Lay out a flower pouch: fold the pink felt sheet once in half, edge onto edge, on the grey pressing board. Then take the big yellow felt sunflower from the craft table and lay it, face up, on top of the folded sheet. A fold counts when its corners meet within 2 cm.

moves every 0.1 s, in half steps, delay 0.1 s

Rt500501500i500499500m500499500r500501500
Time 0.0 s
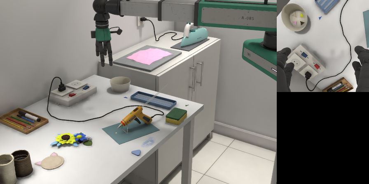C526 R459652660500600500526500403126t518426647i518574647m482574647r482426647e482590651

R505500507500502500500t500509500i500491500m500491500r500509500
R512500518500504500500t500512500i500488500m500488500r500512500
R523500539500508500500t500511500i500489500m500489500r500511500
R537500561500514500500t500508499i500490499m500490499r500510499
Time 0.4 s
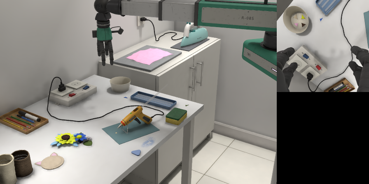C526 R462652664500600500523500403109t518437647i518562647m482562647r482438647e485590655

R549500577500518500500t500506500i500489500m500489500r500511500
R556500585500520500500t500505500i500489500m500489500r500511500
R556500587500520500500t500506500i500488500m500488500r500512500
R555500589500520500500t500507500i500489500m500489500r500511500
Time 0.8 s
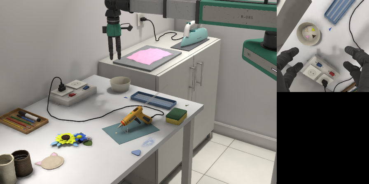C526 R472652680500600500510500401092t518444647i518552647m482552647r482448647e493590667

R557500590502522500500t500508500i500489500m500489500r500511500
R557500590502522498500t500508500i500488500m500488500r500512500
R557500590500520498500t500509500i500488500m500488500r500512500
R557500590500520500500t500509500i500488500m500488500r500512500
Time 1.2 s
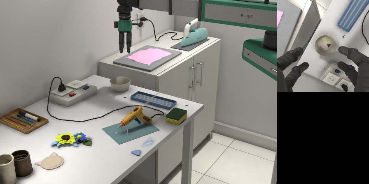C526 R486652702500600500492500400066t518455647i518536647m482536647r482464647e506590688

R557500590502522500500t500509500i500495500m500495500r500505500
R557500590502522500500t500511500i500495500m500495500r500505500
R555500589500520500500t500512500
R557500590500520498500t500504499i500491498m500491498r500509498
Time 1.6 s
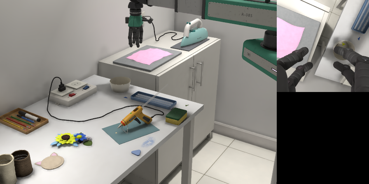C526 R499652722499600500476500403046t518467647i518529647m482529647r482471647e517590706

R557500590500520498500t500513496i500477493m500477493r500523493
R555500589500520500500t500504499i500495499m500495499r500505499
R555500589502522500500t500501501i500506502m500506502r500494502
R557500590502522500500
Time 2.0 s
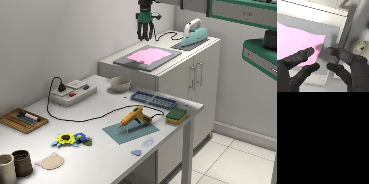C526 R510652740500600499463499407025t518475645i518517644m482517644r482484644e525590719

R557500590500520498500
R557500590500520498500
R555500589502520500500
R557500590502522500500
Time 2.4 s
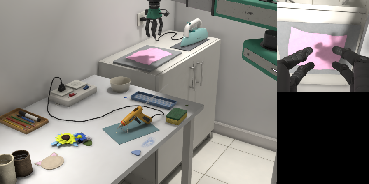C526 R524652763500600500446500416039t518472647i518527647m482527647r482473647e538590742

R554500585500520500500
R551500579500518500500
R541500561500514498500
R525500539500510498500
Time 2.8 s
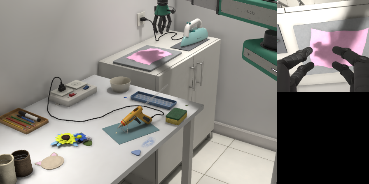C526 R535652779500600500435500424040t518472647i518528647m482528647r482472647e547590758

R512500520
R505500509502502500500
hold
R500500498500500500500
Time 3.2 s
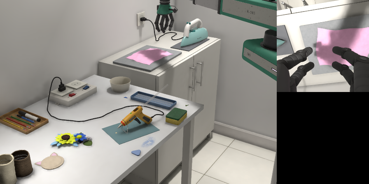C526 R537652782500600500433500425040t518472647i518528647m482528647r482472647e549590760

hold
R498500504
R493500511
R485500522
R480500534
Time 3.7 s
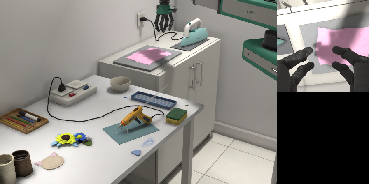C526 R536652784500600500433500425040t518472647i518528647m482528647r482472647e547590763

R480500534
R485500524
R492500513
hold
